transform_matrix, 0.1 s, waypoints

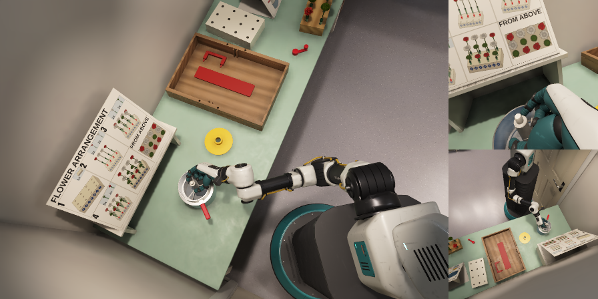R 527 -361 173, 72 32 -61, 42 -91 1, 23, tips 15 20 124, 15 74 125, 6 43 72, -10 40 63, -21 39 57. Base. Camera 332 -68 1436, 4 -30 -95, -98 19 -10
matrix: 0.554 0.415 0.722 0.527 0.265 -0.910 0.321 -0.361 0.790 0.013 -0.614 0.173; gripper: 0.023; thumb: 0.015 0.020 0.124; index: 0.015 0.074 0.125; middle: 0.006 0.043 0.072; ring: -0.010 0.040 0.063; little: -0.021 0.039 0.057
base: 0.000 0.000 0.000

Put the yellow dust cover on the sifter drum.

matrix: 0.550 0.416 0.724 0.512 0.252 -0.910 0.330 -0.369 0.796 0.001 -0.605 0.205; gripper: 0.032; thumb: 0.015 0.014 0.125; index: 0.015 0.079 0.125; middle: 0.006 0.044 0.074; ring: -0.010 0.041 0.066; little: -0.021 0.039 0.059
base: 0.000 0.000 -0.001
